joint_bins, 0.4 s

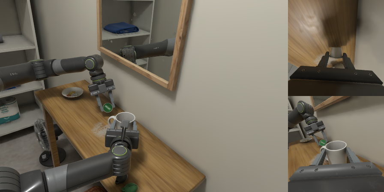R joints 78 -22 15 88 -59 91, 603 334 87, -7 99 -14, 100 7 0, 67. L joints 16 77 97 89 -84 126, 501 494 51, 34 -23 -91, 87 44 21, 44. Torso joints 529. Camera 677 -289 581, -1 87 -50, 99 7 9

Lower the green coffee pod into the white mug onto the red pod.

128 128 128 128 128 128 154 90 150 123 197 194 115 96 128
